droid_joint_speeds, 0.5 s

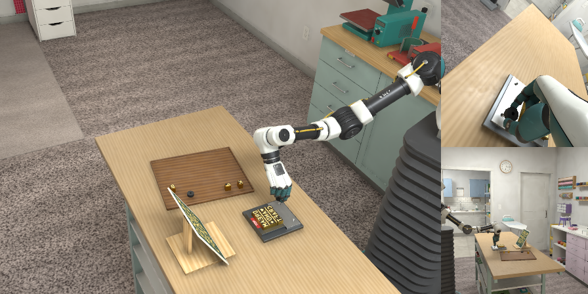R joints 41 25 59 56 -98 -81, 533 -347 61, 1 0 -100, 25 97 0, 9, tips 16 30 124, 15 64 125, 6 45 63, -10 43 56, -22 42 51. Torso joints 433. Base. Camera 1542 356 1204, -56 -56 -61, -73 68 4

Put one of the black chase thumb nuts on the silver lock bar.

[-0.02, -0.01, -0.01, 0.00, 0.02, -0.02, 1.00, 0.000, 0.000, 0.000, 0.000, 0.000, 0.000, 0.000, 0.000, 0.000, 0.000, 0.000, 0.000, 0.000, 0.000, 0.000, 0.000, 0.000, 0.000, 0.000]
